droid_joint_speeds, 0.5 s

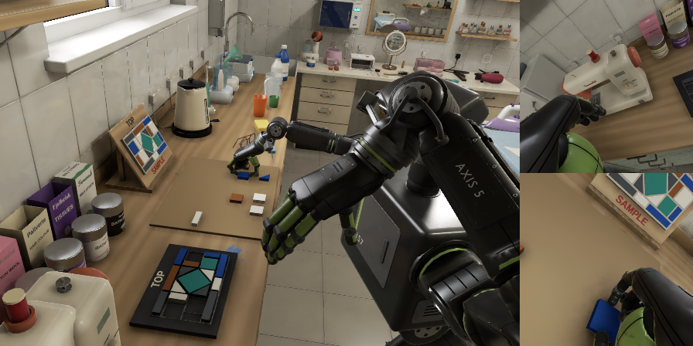R joints 118 126 -109 100 79 -60 -7, 253 -643 13, 0 1 -100, 95 -32 0, 21, tips 17 21 107, 17 71 108, 6 44 67, -10 41 60, -21 40 54. L joints 144 51 -80 116 110 -105 69, 313 183 384, 0 0 -100, -100 0 0, 96, tips 15 12 123, 21 -106 124, 4 -106 125, -13 -107 122, -28 -104 102. Torso joints 389. Base. Camera 490 589 725, -21 -85 -48, -98 19 7

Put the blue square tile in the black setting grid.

[-0.05, -0.02, 0.11, 0.26, -0.09, -0.11, 0.28, 0.93, 0.000, 0.002, -0.001, 0.000, -0.005, -0.003, 0.000, 0.002, -0.004, -0.001, 0.002, -0.004, -0.001, 0.002, -0.004, 0.00, 0.00, 0.00, 0.00, 0.00, 0.00, 0.00, 0.00, 0.000, 0.000, 0.000, 0.000, 0.000, 0.000, 0.000, 0.000, 0.000, 0.000, 0.000, 0.000, 0.000, 0.000, 0.000, -0.001, 0.000, 0.000, 0.000]
